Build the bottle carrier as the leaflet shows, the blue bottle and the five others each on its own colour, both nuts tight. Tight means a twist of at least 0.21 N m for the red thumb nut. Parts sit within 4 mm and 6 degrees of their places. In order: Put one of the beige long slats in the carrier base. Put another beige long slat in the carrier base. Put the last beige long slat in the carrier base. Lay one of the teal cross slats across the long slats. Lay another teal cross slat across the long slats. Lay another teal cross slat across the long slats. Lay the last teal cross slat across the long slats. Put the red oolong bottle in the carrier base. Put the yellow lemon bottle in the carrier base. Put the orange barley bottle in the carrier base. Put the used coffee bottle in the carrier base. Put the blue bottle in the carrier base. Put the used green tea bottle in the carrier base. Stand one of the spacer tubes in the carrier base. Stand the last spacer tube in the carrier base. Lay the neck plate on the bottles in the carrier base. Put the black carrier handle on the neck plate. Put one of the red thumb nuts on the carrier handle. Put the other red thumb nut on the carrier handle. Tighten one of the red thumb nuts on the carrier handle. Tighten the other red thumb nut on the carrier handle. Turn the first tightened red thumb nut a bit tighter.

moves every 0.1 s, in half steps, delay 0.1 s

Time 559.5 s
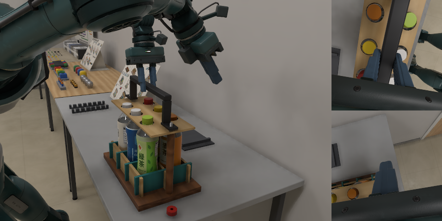C519 R536538416552583520543495410000e486491333 L491554453511597477411499454023e430494518

L500506500498500498500
L500508502
L500508502
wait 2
L500502500
L500498500
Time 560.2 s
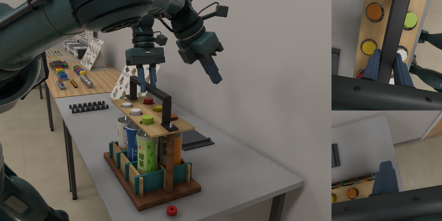C519 R536538416552583521543495410000e486491333 L491555453511597477411500454023e430494518

hold
L502498502
hold
L502502502500502498500
hold
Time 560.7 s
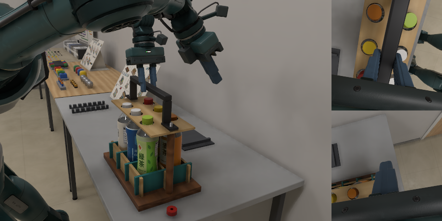C519 R536538416552583520543495410000e486491333 L491554453511596476411499454023e430494518

hold
L502504502498502498500
L500504502
L500506502
L500508500
hold
